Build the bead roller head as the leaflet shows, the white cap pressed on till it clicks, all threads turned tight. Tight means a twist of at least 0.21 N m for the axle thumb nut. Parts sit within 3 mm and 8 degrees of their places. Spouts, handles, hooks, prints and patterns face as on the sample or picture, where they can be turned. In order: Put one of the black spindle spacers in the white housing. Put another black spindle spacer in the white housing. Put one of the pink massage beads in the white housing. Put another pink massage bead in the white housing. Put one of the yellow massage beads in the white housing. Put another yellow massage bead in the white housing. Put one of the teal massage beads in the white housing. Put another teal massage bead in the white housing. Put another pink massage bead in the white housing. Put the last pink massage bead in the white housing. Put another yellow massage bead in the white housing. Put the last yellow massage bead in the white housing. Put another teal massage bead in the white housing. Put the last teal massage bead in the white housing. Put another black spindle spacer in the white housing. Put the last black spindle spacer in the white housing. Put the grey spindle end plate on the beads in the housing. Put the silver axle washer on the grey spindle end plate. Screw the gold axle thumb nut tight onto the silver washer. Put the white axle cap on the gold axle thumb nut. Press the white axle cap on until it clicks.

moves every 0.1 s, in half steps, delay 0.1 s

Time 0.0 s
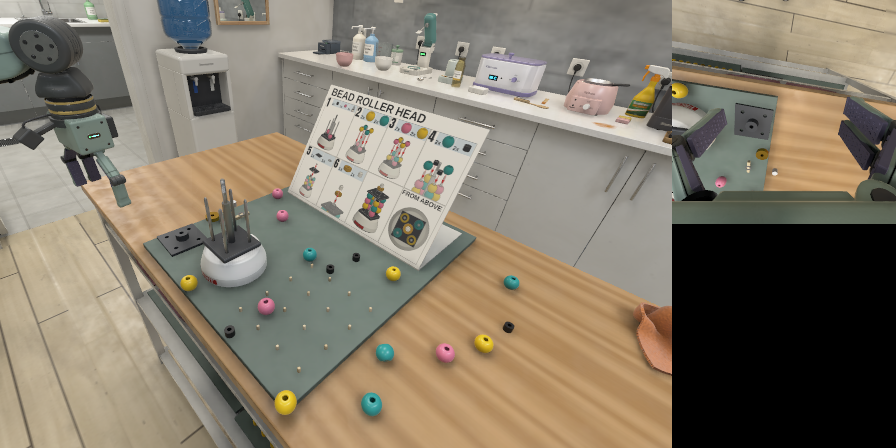C535 R397581379500600500418500557120e316541345

hold
R500494500
R500484500e500484500
R500474500e500472500
R500476500e500474500
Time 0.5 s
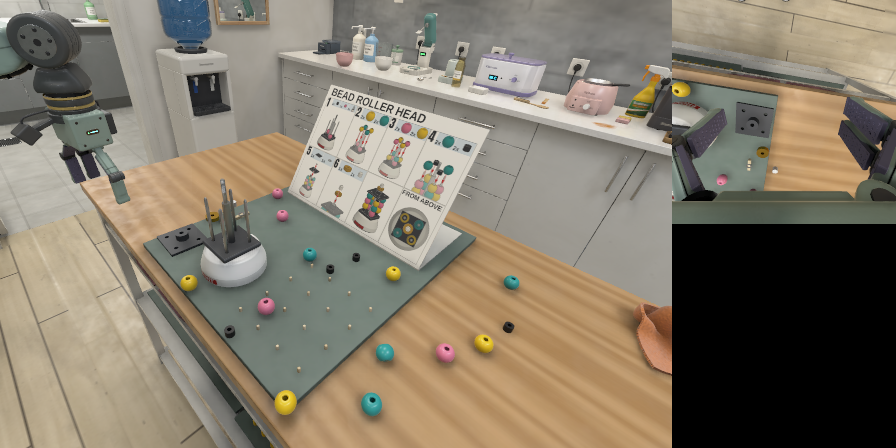C535 R397578379500600500418500557120e316539345

Re500488500
hold
hold
hold
R501500498500500500460
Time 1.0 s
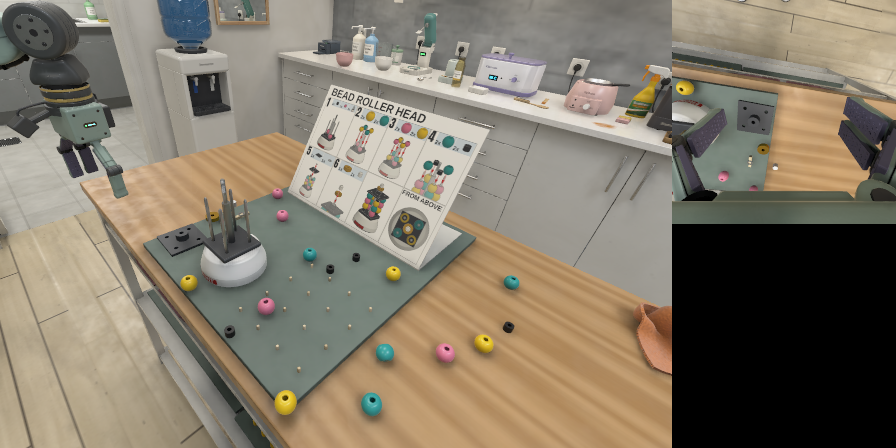C535 R397576379500600500418500557120e316536345

R514504488500494500460
R533510476500488500460e513502522
R554516460500484500460e524504538
R568520450500480500460e536502549
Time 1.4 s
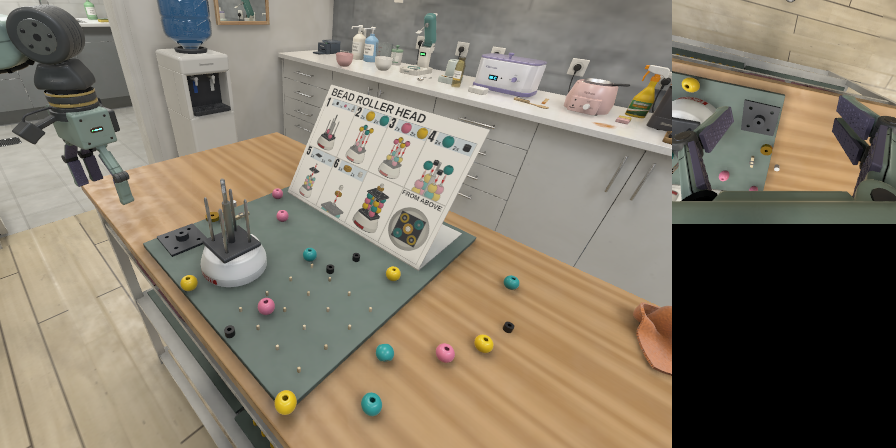C535 R402577375500600500414500552105e317536347

R573522444500476500460e546498556
R578524440498474499460e558500563
R581524439498472499460e568502569
R581524439500472500460e576498567
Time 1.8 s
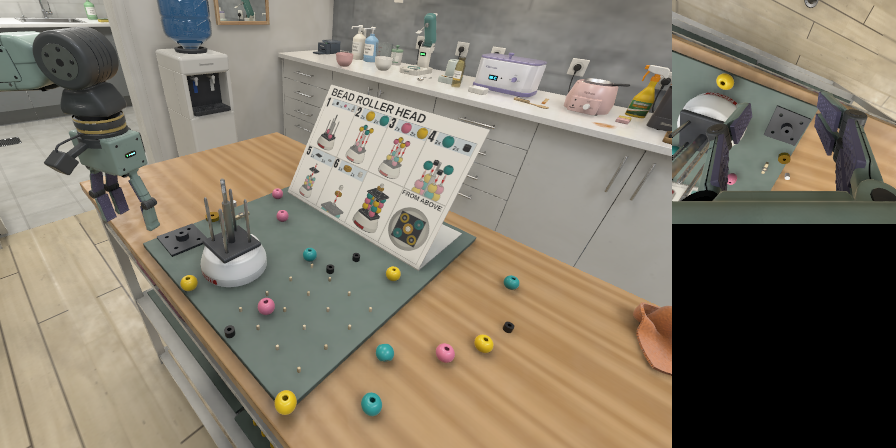C535 R418582363499600500406499535069e327535359

R579524438501474498466e590506568
R581524439499474497500e600516570
R581524439498474499500e606514564
R577524441498474499500e616520556
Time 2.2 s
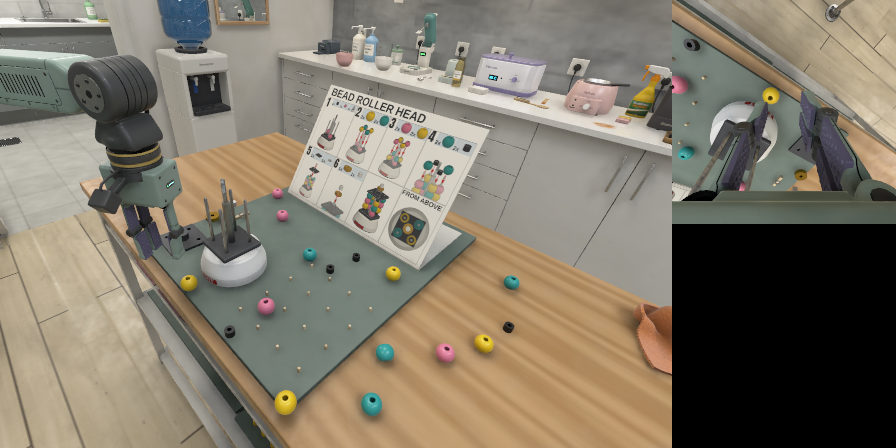C535 R436588350499600500401499516033e347536374

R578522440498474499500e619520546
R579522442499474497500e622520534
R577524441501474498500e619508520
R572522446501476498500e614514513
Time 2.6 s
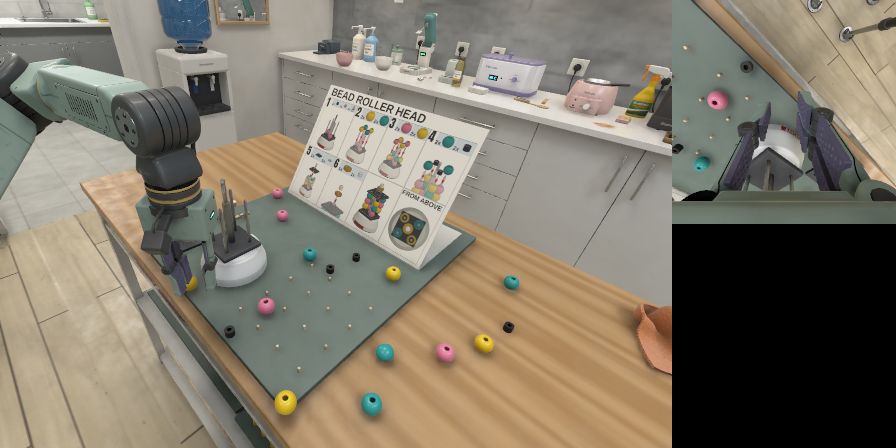C535 R453593336499600500400499496030e373539384

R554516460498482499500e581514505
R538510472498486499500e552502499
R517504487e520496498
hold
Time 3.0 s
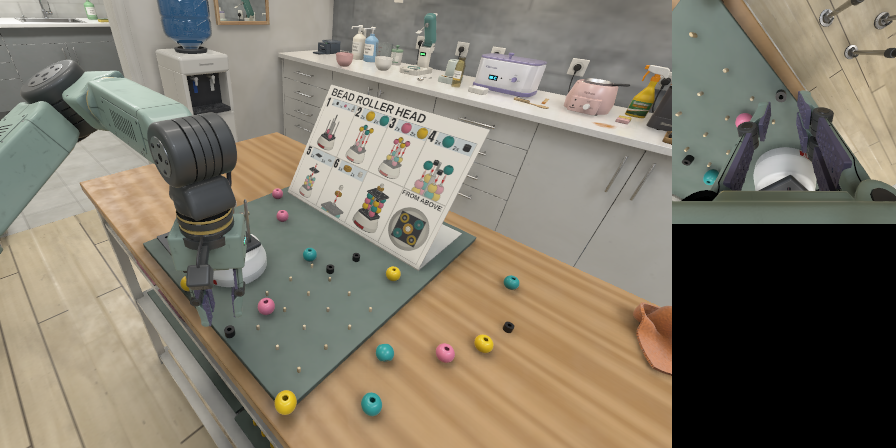C535 R464596328499600500401499484030e393540385

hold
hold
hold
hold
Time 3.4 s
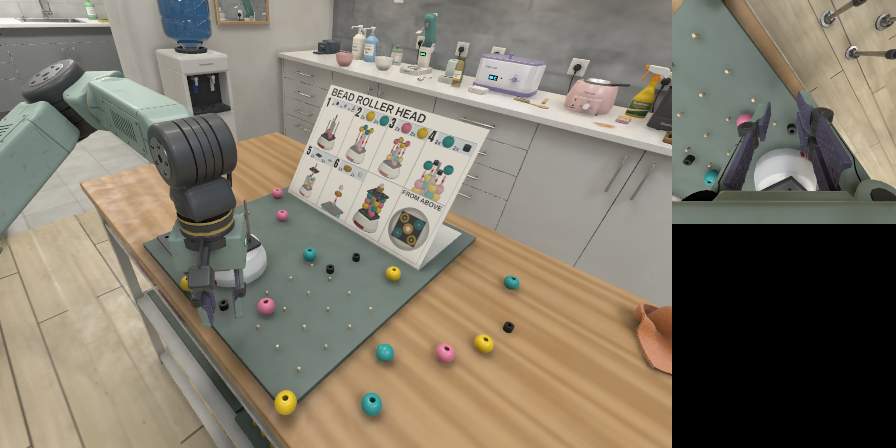C535 R464596328500600500401500484030e393540385

R496504514500490500500
R490508529500478500500
R483510539500472500500
R481510543500470500500
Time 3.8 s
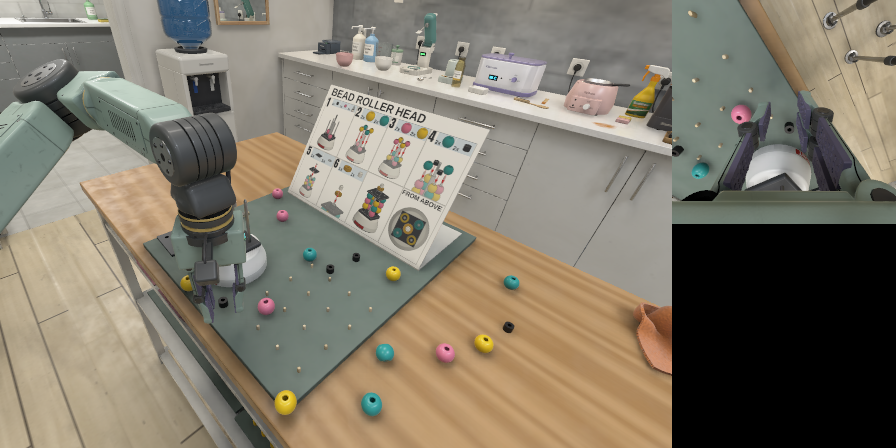C535 R462597332500600500404500474030e390540385

R481514543500468500500
R485520537500472500500
R489528526500480500500
R494532513500490500500
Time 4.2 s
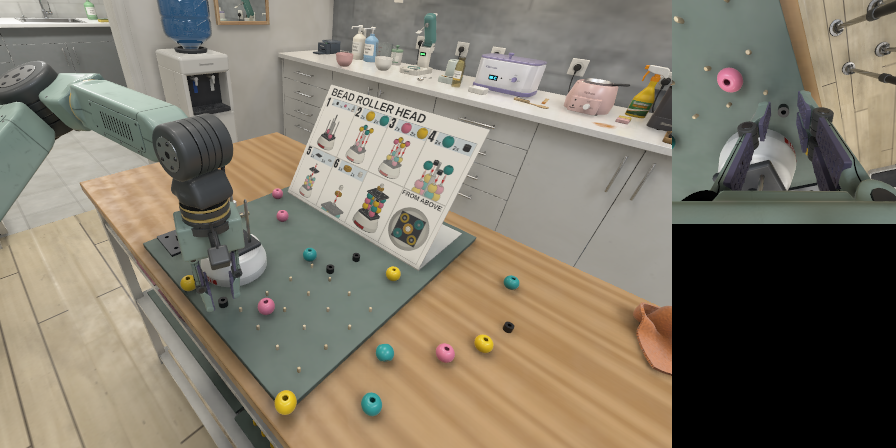C535 R458601341500600499412500453030e381542386

R498532503
R499528502
R500518500
hold
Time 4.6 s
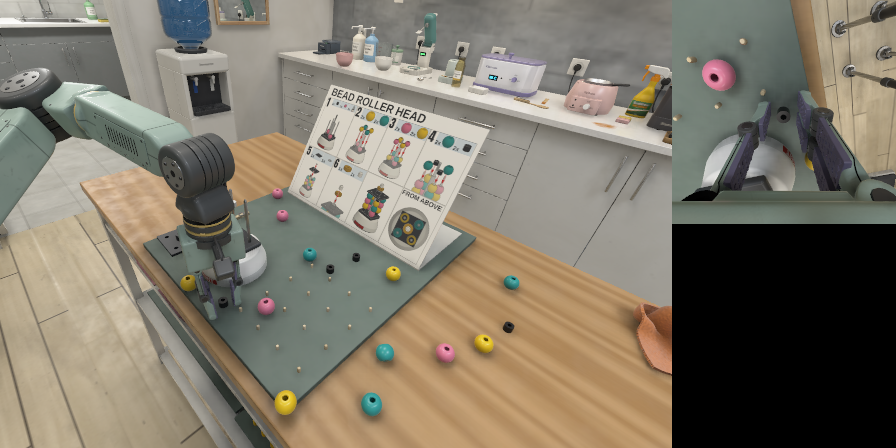C535 R458607342500600499413499451030e379544386

hold
hold
R500486500
R499472502
R498460503
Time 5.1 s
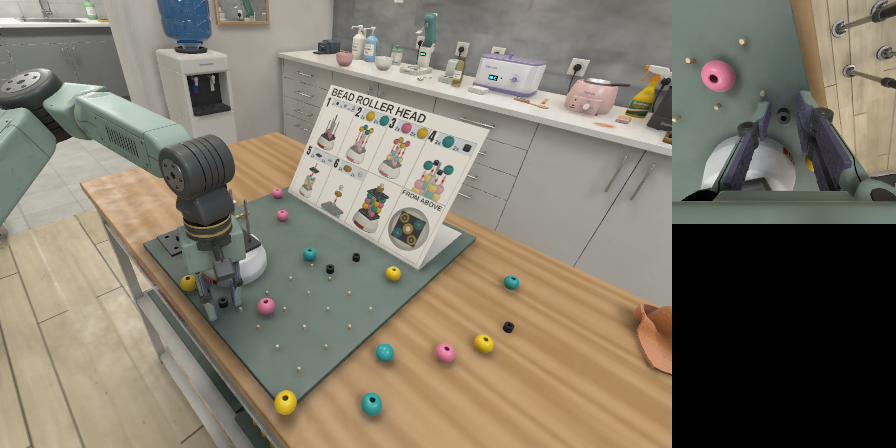C535 R458607342500600499413499451030e379544386

R497454505
R498460508
R498472508
R498486503
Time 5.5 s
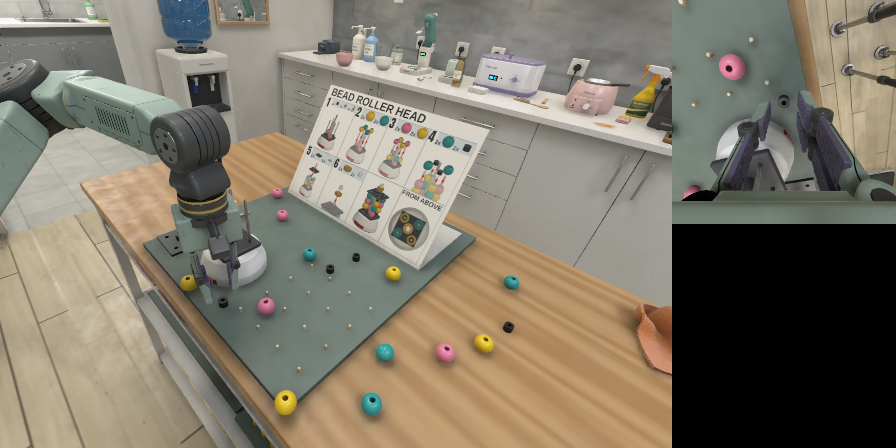C535 R457598343500600500413500451030e377541385

hold
hold
hold
R500518500
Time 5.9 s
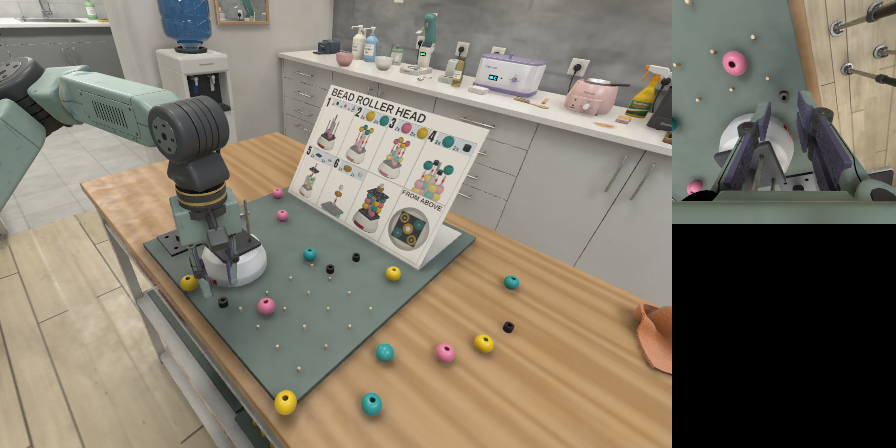C535 R457596343500600499413500451030e377540385

R500534500
R500538500
R500538500
R501534498
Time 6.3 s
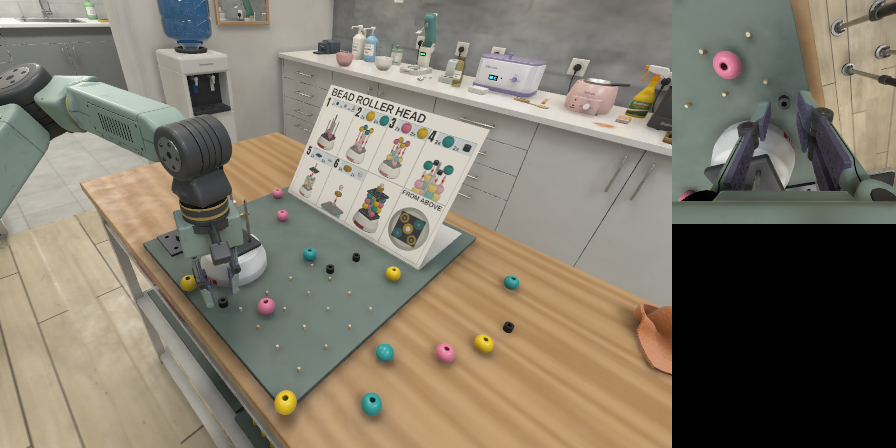C535 R457603344500600499413499451030e377543386

R500528500
R500516500
R500506500
hold
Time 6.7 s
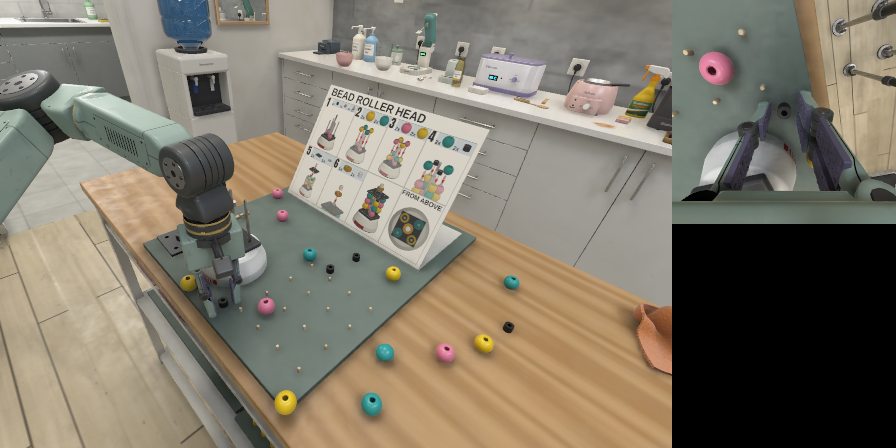C535 R457608343500600499413499451030e378545387

hold
R500500500500500500477
hold
hold
hold
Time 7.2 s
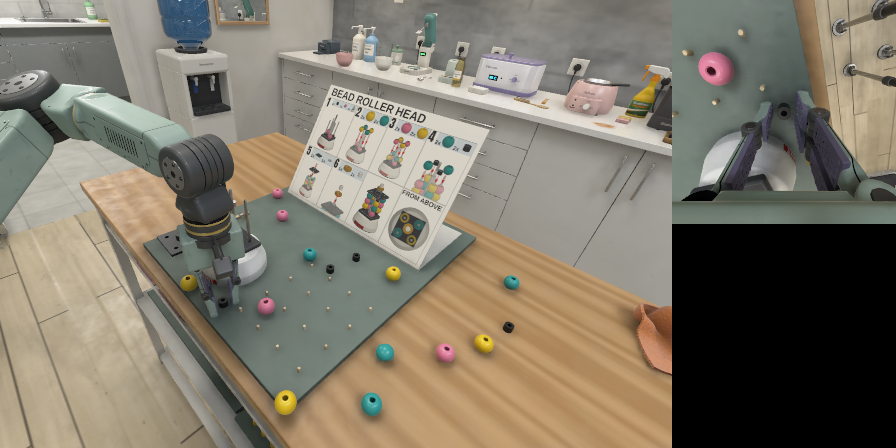C535 R457608343500600499413500451022e378545387

hold
hold
hold
hold
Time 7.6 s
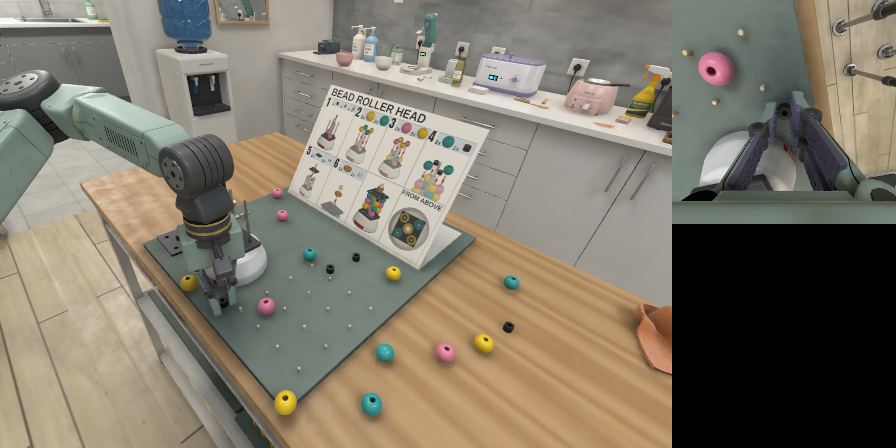C535 R457608343500600499413500451014e378545387

R500496500
R500480500
R500464500
R500452500502494501500
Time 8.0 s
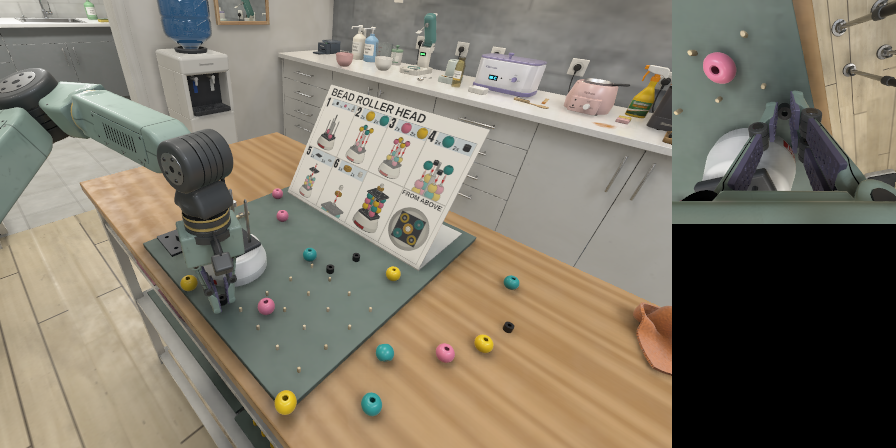C535 R457605343500600500413500451013e378544386

R500444500502488501500
R500434500500480500500e496476491
R500428500500470500500e504492498
R498426503500466500500e501484494
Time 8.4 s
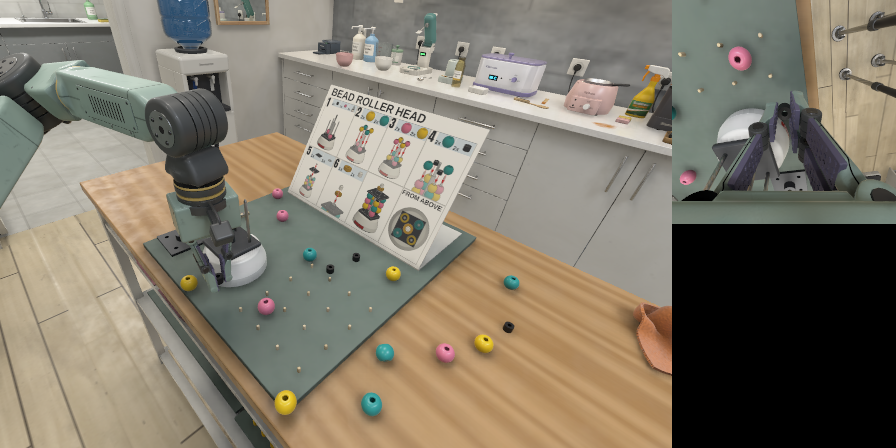C535 R457592343500600500419500441013e377539384

R498426508500466500500
R494426513500464500500
R492430516499464502500
R492432521499466502500e495486492
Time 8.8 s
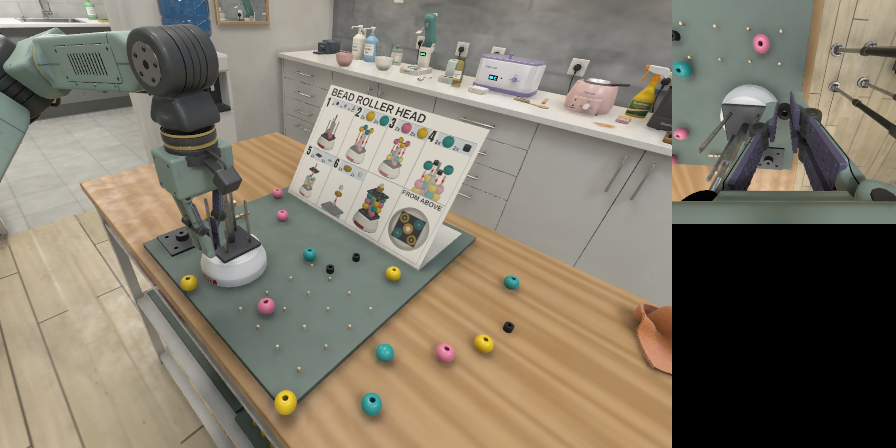C535 R456575345500600500438500422013e375533381

R492432525500464500500e498494496
R489438531500464500500
R487442534502464501500
R485454537502464501500
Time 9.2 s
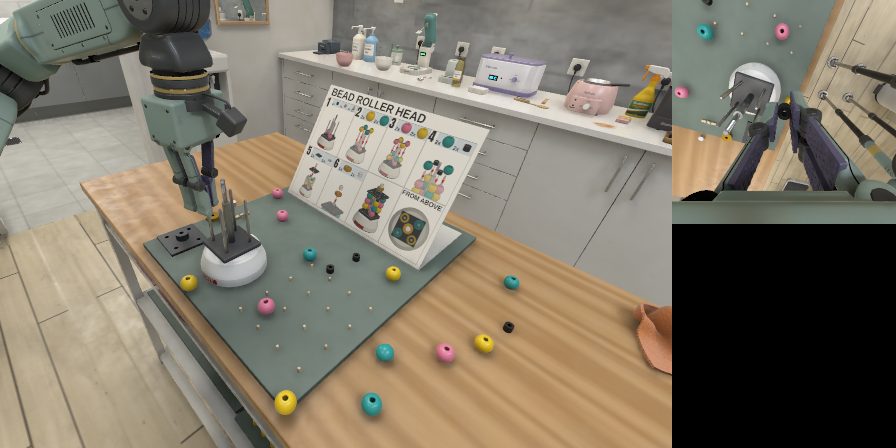C535 R454561351500600499461500408013e373529379

R482468545500466500500
R479486555500466500500
R477498558500466500500
R480506549502472501500
